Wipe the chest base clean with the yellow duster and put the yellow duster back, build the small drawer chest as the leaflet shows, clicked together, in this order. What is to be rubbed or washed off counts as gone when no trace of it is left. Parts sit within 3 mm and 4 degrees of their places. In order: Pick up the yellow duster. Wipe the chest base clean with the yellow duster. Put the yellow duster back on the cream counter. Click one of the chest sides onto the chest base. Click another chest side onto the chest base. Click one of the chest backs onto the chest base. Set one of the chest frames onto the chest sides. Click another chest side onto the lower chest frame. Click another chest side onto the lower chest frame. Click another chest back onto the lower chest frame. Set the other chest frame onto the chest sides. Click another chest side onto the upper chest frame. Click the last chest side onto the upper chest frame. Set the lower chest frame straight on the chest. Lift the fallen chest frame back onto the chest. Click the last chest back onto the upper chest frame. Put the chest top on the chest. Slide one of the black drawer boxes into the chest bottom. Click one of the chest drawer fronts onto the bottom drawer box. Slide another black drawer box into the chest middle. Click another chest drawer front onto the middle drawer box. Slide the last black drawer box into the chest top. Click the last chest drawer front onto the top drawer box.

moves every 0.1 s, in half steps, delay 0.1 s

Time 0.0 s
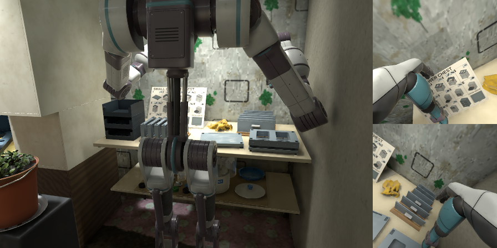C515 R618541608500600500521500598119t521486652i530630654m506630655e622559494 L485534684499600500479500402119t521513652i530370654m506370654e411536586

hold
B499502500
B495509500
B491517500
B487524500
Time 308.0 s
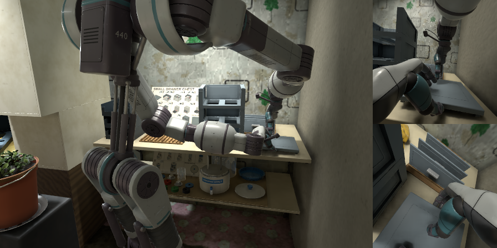C515 R617605592489591460523542588059t521519653i530598654m506599655e602507484 L607606559562561549517551416065t519489653i530404655m505404655e467572533

R495408498498496501500i500490499e523450489 L502400519504492498500t501480499
R490406503496492502500m500489498e516452497 L502400523504490498500t502478498
R490408507494492501500e512456503 L502400528504488500500t503477498
R492406511494494501500i500490499m500489498e511454508 L501400530503488501500t503476498
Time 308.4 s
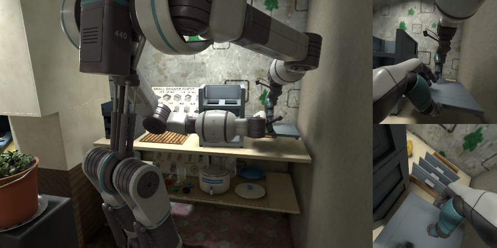C515 R616584594492591460519541589058t521519653i530598654m506598655e606497483 L607585561560561552521551417063t519487653i530404655m505404655e469569537

R494408510495496503500m500488498e508454507 L500402533t503475498
R497402508496498502500i500489499e505450506 L500396533t503475497
R498402505e503450507 L499398531t504474497
R498404505m501488498 L499398531t504474497
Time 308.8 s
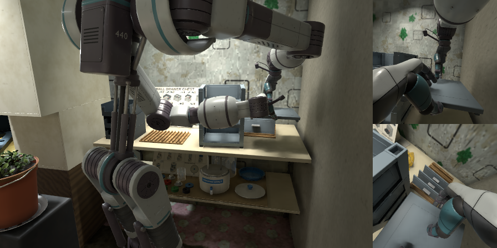C515 R615564598492591460517540590058t521519653i530598654m506598655e607487484 L607564564559561553522550416060t520485653i530404655m505404655e472565542

R498408505494500501500i500488499m501487497 L499400534504494500500t504474497e523472529
R499406507 L500400538t503473496e524468533
R500404509 L500398538e526466532
R501408506i500487499m500486497 L499402536t502472496e525466528
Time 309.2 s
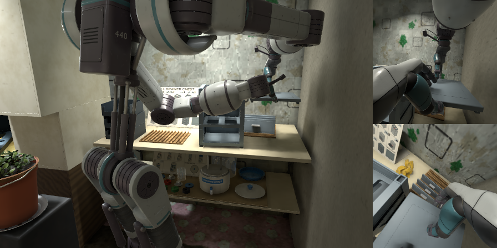C515 R615543603492591460517541590058t521519653i530598655m506598654e607477487 L607544568558561553523550417059t522484653i530404655m505404655e476560547

R498414501m499486498 L496408533t502472496e522468527
R492420497 L490414529t502471496e517470527
R472434498m499485498 L469428528e498480528
R448448498i500486499m500485497 L448442529t502471495e475490532
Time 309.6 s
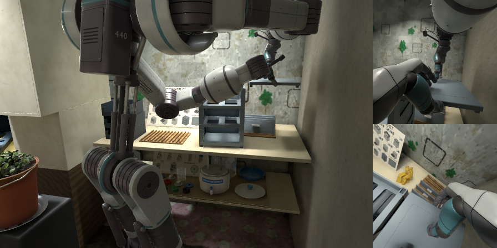C515 R612526605492591460517541590058t521519653i530598655m506598655e605468490 L605526570558562553522550417058t522482653i530404655m505404655e479555552

R422466504m500484497 L422464537t502471495e448502536
R405486505i499485499 L405482539t502471495e429512536
R399502506494500501500i499485498 L399498539e417516535
R401506507m500483496 L400502541t501471495e412514533
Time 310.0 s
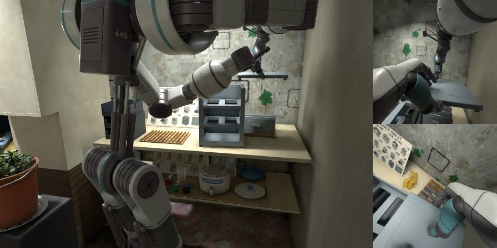C515 R594521609493591460516541590058t521519653i530598655m505598655e603465493 L587521574559561553522550416058t522482653i530404655m505404655e466557558

R401512507i500484497 L402508540t501470495e406514530
R399518506 L401512538506494499500e402512527
R400522504 L401516538e398510522
R402522505i500484498 L404518539e399506520
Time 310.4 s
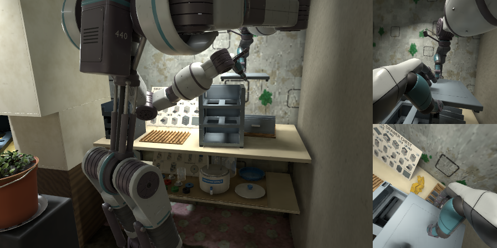C515 R574523613492591460516541590058t521519653i530597654m505597654e598466499 L566523578559561553522550417058t522482653i530404655m505404655e446560563

R417524502 L418518537t502469495e409502514
R430528498m501483496 L435522531e425500509
R455524493 L457518527t502469494e448498507
R472520489i500483498m501483497 L476514525t502469494
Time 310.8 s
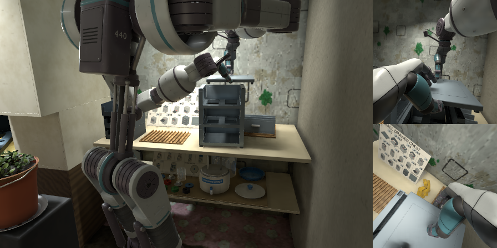C515 R560526616493591460516540590057t521519653i530597654m506597654e593467504 L552527581559561553523550417057t521481653i530404655m505404655e430561565

R487516486 L490508520t502469494
Lt502468494
hold
Ri499483498m500483496
hold
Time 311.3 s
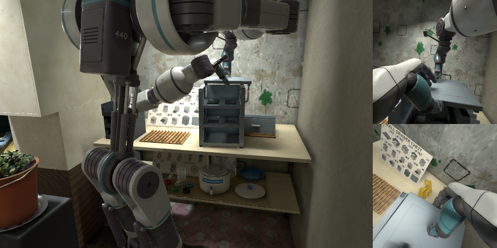C515 R558527617492591460516540590057t521519653i530597655m506597655e593468505 L551528581559561553523550417057t522481653i530404655m505404655e428561565

hold
Rm500482496
Lt501468494
R497508484 L499500521
R488512488493500499500 L490502520504494498500
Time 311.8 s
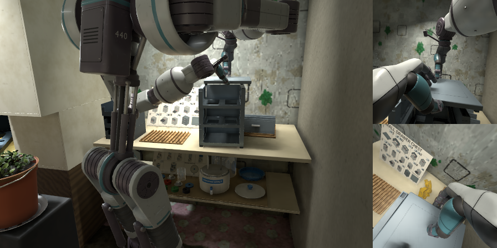C515 R558527617492591460516540590057t521519653i530597655m506597654e593468505 L550528581559561553523550417057t521481653i530404655m505404655e428561565

R476514492493498499500m500483496 L479506521502492499500t502467494
R466518494490498498500i499483497 L474508524501492497500
R466516494490498498500 L474506524503492496500
R473516491i500483497 L477506522
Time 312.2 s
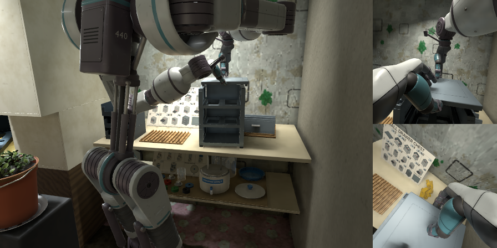C515 R553529618494591458515542589056t521519653i529596654m506595654e590469508 L546529582559562553525548416055t520480653i530404655m505404655e423562564

R481514487 L484508521t503469494e481494507
R489512485 Le488492508
R495512485i500484498m500485497 L498506519t504470494
R498514486 L501508520
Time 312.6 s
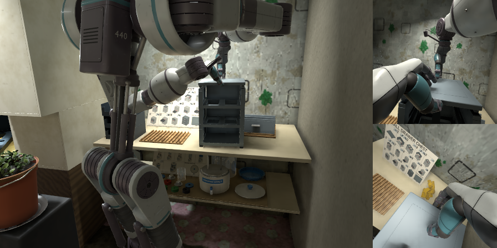C515 R551530618494591458515542589055t521519653i530595654m506595654e589469509 L543530582559561553525548416055t521479653i530404655m505404655e420562564

R498518486i500485498 L501512520504494500500
R498518486m500485497 L501512520
R499516485m500485497 L500512518t503470494
R499514485m500486497 Lt503471494
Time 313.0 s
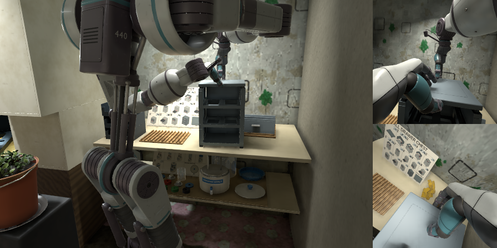C515 R551532619494591458515542589056t521519653i530596655m505596654e588470509 L543533582558562553525548416055t522480653i530404655m505404655e419562563

hold
R499510485
hold
Ri499485498 L502502519t501472495
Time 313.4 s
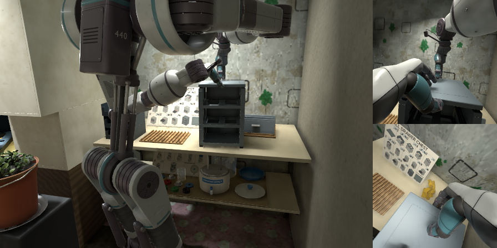C515 R551533618494591458515542589056t521519653i530596655m505596654e588471509 L543533582558562553525548416055t523479653i530404655m505404655e419562563

R498514487 L501508517
R498520487 L501514515t500473495
Ri500486498m501487497 L501514515
R499510489e500496500 L500504513
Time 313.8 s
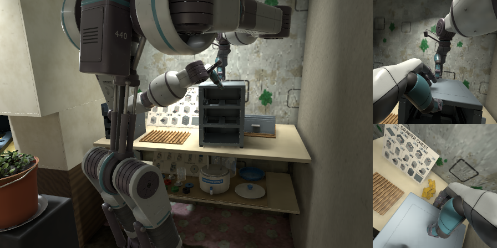C515 R551535619494591458515542589055t521519653i529595655m505595654e588472509 L543535582558561553525548416054t522479653i530404655m505404655e419563562

R501510497 L499502507t500474495
R503508505 L497502499e504500503
R503508510i500489498m500491498 L497500493t500478496e504500500
R502504514i500493499m500494499 L496496491t499482496
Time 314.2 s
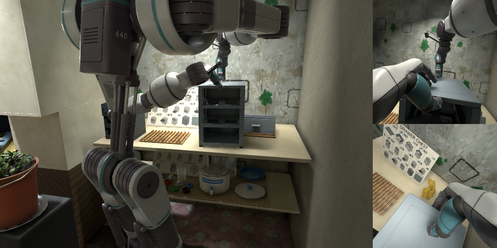C515 R551536621494590457515543589048t521519653i530588654m506588653e586472511 L543535580558561554526549417046t522470652i530404655m506403655e419563562

Ri500497499m500498499 L497498493t499487497
R501502502i500501500m500502500 Lt499494498m500501499
Ri500504500m499508501 Lt499501500
Ri500505501m500509502 Lt499505501
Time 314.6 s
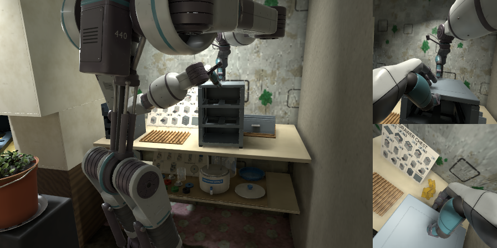C515 R551536622494590456515544588047t521520653i530587653m506588652e584471512 L543535579557560555527550418038t521462651i530404655m506404654e420564561

Ri500507501m500508502 Lt500508501
Ri500507501 L499500503t500509502
Lt501509501
Lt501509501
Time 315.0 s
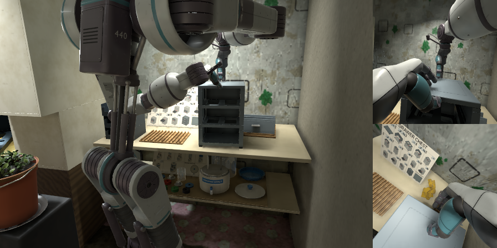C515 R551536622494590456515544588055t521520653i530595654m506596654e584471513 L542535579557560556527550418048t521472653i530404655m506404654e419564561

R500500500 Lt501508501
R501498502i500501500 L499496498
R501488506 L498486492
R500476513502498499500 L496472487t500501500e516516481
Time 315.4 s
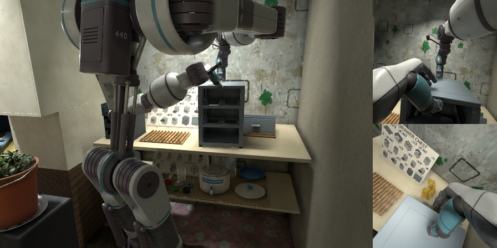C515 R552535622494590456515544588056t521519653i530596654m506596654e584471513 L542534579557560555527550418056t522480653i530404655m506404654e420564561

R501466515508490498500 L488456494e516518477
R500464513516480497500 L477450513
R500458509526470494500 L463448549
R499460503531464494500 L449454580e442464541
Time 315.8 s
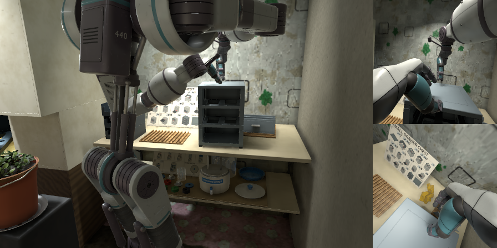C515 R552527625502594466504534594056t521519653i530596654m506596654e586468511 L538524582557560555527550418056t522480653i530404655m506404654e420564561

R500466496531464496500 L440468602e415454545
R499470489530468499500 L434478612e398448542
R498476486525474501500 L430482613e392444534
R499484485516480501500 L430478609e394440529
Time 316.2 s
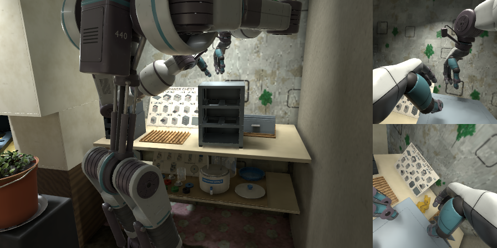C515 R552521625510599488482514597056t521519653i530596654m506596654e597469501 L525519605557561555527550417056t522480653i530404655m506404654e400554569

R497488490510486502500 L429466598e404436526
R497494495507492501500 L434458585e417438522
L445460562e440450518
R501500497 L462462540e460462513
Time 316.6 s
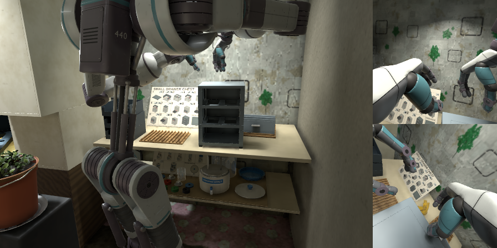C515 R551519624510599495475508597056t521519653i530596654m506596654e600470497 L511511623557561555527550417056t522480653i530404655m506404654e383541574

L478472524
L487480515
L494494505
hold
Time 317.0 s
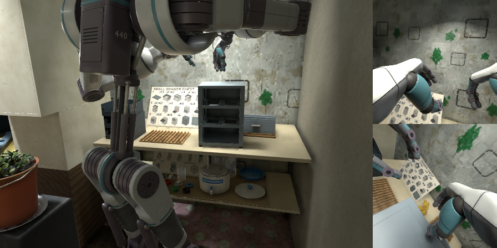C515 R552520623510599494475508597056t521519653i530596654m506596654e600470497 L508507626557561555527550418056t522480653i530404655m506404654e379537575

hold
hold
B500500501
B500503508
B499508520
